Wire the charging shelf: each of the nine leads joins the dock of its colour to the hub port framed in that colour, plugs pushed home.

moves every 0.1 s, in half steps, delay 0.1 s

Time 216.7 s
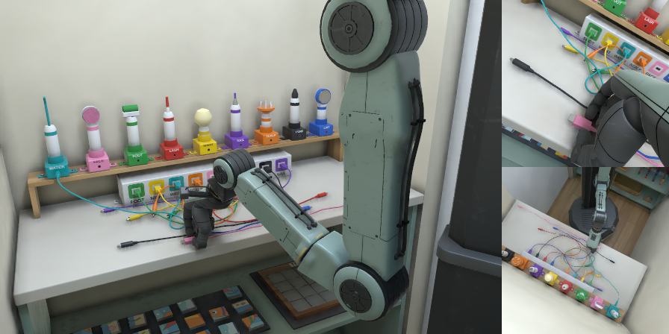C520 R462634482483598493459500591009t522536628i523577630m508552590r487548580e547610406

Ri500496501
Rt500501499i500496498m500500499
Rt501511495i502487494m500500497r500500497
Rt503521489i505479488m500499496r500500496
R500504500t503523488i505478487m500500496
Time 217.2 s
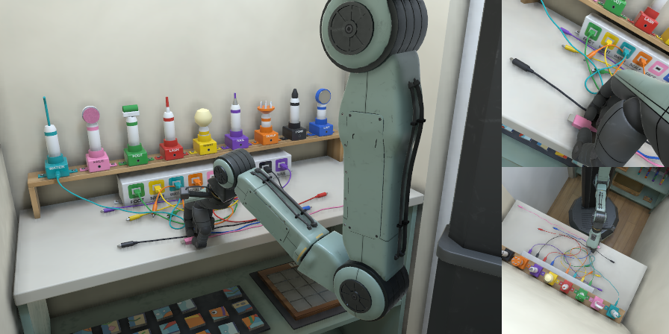C520 R462634482483598493459500591003t522540627i524571629m508552589r487548579e547610406

R500498500t503524487i505477486m500500496r500500497
R500488500m500500496r500500497
R500480500t503521489i505478487m500500496r500500497
R500474500t502517492i504482490m500500496r500501497
R500464497t502513495i503485493m500500496r500501497
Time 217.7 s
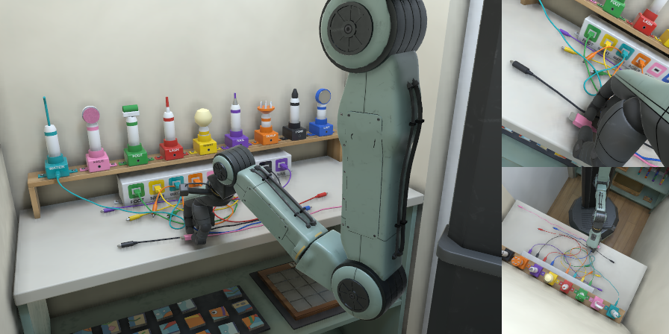C520 R462631482483598493459500591001t523542627i524571630m508552582r487548573e546610406

R502454496t501509496i502489494m500500496r500501497
R502452496m500500497r500501497
R502458496t501510496m500501498r500501497
R502476496r500501498
Rm500502499r500502499
